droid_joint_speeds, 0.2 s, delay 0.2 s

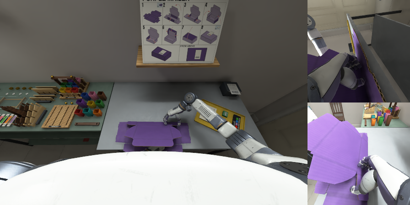R joints 24 30 -42 81 81 -85 -38, 377 -128 862, -59 0 -81, 20 97 -14, 69, tips 15 5 125, 21 87 125, 4 90 125, -12 90 122, -28 92 108. L joints -28 12 -40 99 -47 -3 -28, 298 -31 817, 86 -2 -52, -2 100 -7, 33, tips 15 -23 124, 21 -70 125, 4 -71 125, -12 -72 122, -28 -74 109. Torso joints 850. Base. Head 0 57. Camera 116 3 1548, 54 0 -84, 0 -100 0

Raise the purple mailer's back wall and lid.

[0.06, 0.01, 0.13, -0.07, 0.19, -0.16, 0.52, 0.27, 0.000, 0.000, 0.000, 0.002, 0.007, -0.004, 0.000, 0.000, 0.000, 0.000, 0.000, 0.000, 0.000, 0.000, 0.000, 0.00, 0.00, 0.00, 0.00, 0.00, 0.00, 0.00, 0.55, 0.000, 0.000, 0.000, 0.000, -0.007, -0.003, 0.000, 0.000, 0.000, 0.000, 0.000, 0.000, 0.000, 0.000, 0.000, 0.000, 0.000, 0.000, 0.00, 0.00, 0.00]
